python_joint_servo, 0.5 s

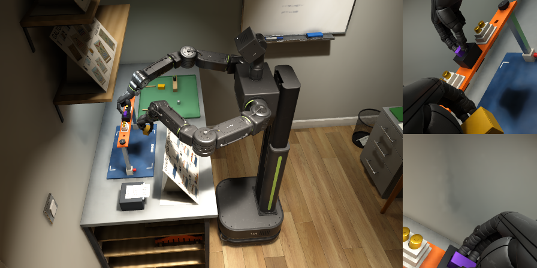R joints 103 12 -108 54 90 -50 56, 717 -25 283, 2 28 -96, 100 -7 0, 11, tips 13 27 105, 20 51 105, 5 51 105, -9 36 47, -18 35 43. L joints 97 37 -92 93 76 -60 34, 602 91 263, 0 -1 -100, -89 46 0, 25, tips 13 -19 105, 20 -56 105, 5 -56 106, -9 -36 47, -18 -35 42. Torso joints 760. Base. Camera 407 1322 1386, -5 -72 -69, -100 8 -2
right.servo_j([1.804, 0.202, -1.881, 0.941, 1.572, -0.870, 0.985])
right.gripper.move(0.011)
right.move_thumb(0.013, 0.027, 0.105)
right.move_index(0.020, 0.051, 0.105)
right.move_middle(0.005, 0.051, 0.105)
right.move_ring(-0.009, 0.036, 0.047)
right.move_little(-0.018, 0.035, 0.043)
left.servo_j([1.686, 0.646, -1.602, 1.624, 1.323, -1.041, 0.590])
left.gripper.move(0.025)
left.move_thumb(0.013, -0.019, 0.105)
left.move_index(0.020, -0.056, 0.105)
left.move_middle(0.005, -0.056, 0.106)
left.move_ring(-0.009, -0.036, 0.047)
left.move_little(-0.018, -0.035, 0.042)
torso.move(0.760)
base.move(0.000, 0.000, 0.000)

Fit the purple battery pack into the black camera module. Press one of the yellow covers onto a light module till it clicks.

right.servo_j([1.814, 0.208, -1.873, 0.943, 1.578, -0.883, 0.977])
right.gripper.move(0.023)
right.move_thumb(0.013, 0.021, 0.105)
right.move_index(0.020, 0.057, 0.105)
right.move_middle(0.005, 0.059, 0.105)
right.move_ring(-0.009, 0.036, 0.048)
right.move_little(-0.018, 0.034, 0.045)
left.gripper.move(0.010)
left.move_thumb(0.014, -0.031, 0.102)
left.move_index(0.019, -0.050, 0.104)
left.move_middle(0.005, -0.052, 0.104)
left.move_little(-0.018, -0.035, 0.043)
